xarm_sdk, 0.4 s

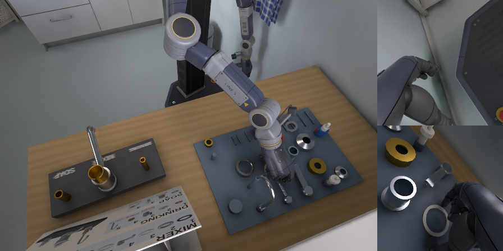R 710 -253 815, -1 0 -100, 100 -1 -1, 39, tips 15 8 117, 15 83 116, 6 43 74, -10 40 66, -21 39 59. L 82 240 435, -49 0 -87, -87 0 49, 96, tips 15 12 123, 21 -106 124, 4 -106 125, -13 -107 122, -28 -104 102. Base. Camera 745 -612 1505, -42 28 -86, 57 82 0
right.set_servo_cartesian([709.9, -253.3, 815.2, -179.7, 0.1, 89.6])
right.set_gripper_position(348)
right.move_thumb(14.7, 8.4, 116.5)
right.move_index(15.3, 82.5, 115.7)
right.move_middle(5.9, 43.1, 74.4)
right.move_ring(-9.8, 39.7, 66.4)
right.move_little(-21.2, 38.9, 59.3)
left.set_servo_cartesian([82.0, 239.7, 435.2, 150.9, 0.0, -90.0])
left.set_gripper_position(850)
left.move_thumb(15.0, 12.0, 123.1)
left.move_index(21.1, -105.7, 124.2)
left.move_middle(4.0, -106.2, 125.3)
left.move_ring(-12.6, -106.9, 121.5)
left.move_little(-28.2, -104.4, 102.2)
base.move(0.0, 0.0, 0.0)

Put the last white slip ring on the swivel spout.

right.set_servo_cartesian([710.4, -253.1, 807.4, -180.0, 0.1, 89.6])
right.set_gripper_position(235)
right.move_thumb(15.4, 18.0, 111.4)
right.move_index(15.6, 75.6, 112.3)
right.move_middle(5.9, 43.1, 71.9)
right.move_ring(-9.8, 40.2, 62.8)
right.move_little(-21.2, 39.9, 57.3)
left.set_servo_cartesian([82.3, 239.6, 435.4, 150.8, 0.0, -90.0])
base.move(0.2, -0.2, 0.0)
